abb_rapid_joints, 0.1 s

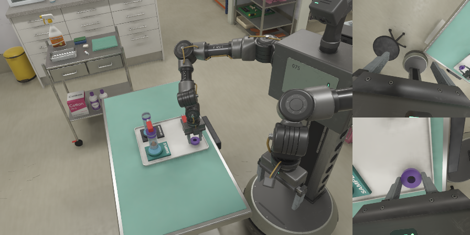R joints 83 56 -120 110 -57 -15 72, 409 -392 35, 0 0 -100, -93 36 0, 51. L joints 132 15 -130 77 -74 45 144, 591 227 436, 0 0 -100, 0 -100 0, 110. Torso joints 706. Base. Camera 1049 476 1154, -40 -64 -66, -80 59 -9
T_ROB_R: MoveAbsJ [83.5,55.5,-120.2,109.6,-57.2,-14.6,71.5], vmax, fine, tool0;
T_ROB_R: g_MoveTo 50.7;
T_ROB_L: MoveAbsJ [131.7,15.2,-130.0,77.1,-74.1,44.8,143.7], vmax, fine, tool0;
T_ROB_L: g_MoveTo 110.0;
Set_torso [705.7];
Set_base [0.0,0.0,0.0];

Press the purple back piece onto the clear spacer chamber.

T_ROB_R: MoveAbsJ [88.3,58.0,-118.8,110.8,-61.9,-10.9,71.2], vmax, fine, tool0;
T_ROB_R: g_MoveTo 40.7;
T_ROB_L: MoveAbsJ [131.8,15.2,-130.0,77.2,-74.1,44.7,143.8], vmax, fine, tool0;
